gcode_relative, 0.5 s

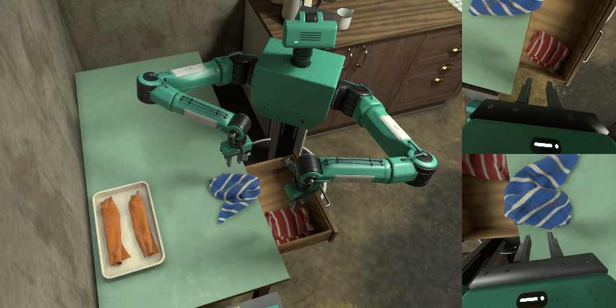R 440 -127 913, 4 -4 -100, 72 -69 6, 34. L 562 153 976, -1 -1 -100, -74 67 0, 30. Base. Camera 1273 153 2139, -57 -20 -80, -36 93 2

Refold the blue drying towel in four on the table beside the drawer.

T1 G91 G1 X12.3 Y-53.8 Z0.0 A1.9 B2.2 C3.8 S34.3
T2 G91 G1 X47.7 Y-88.1 Z-15.4 A-0.2 B-0.1 C-16.1 S30.3
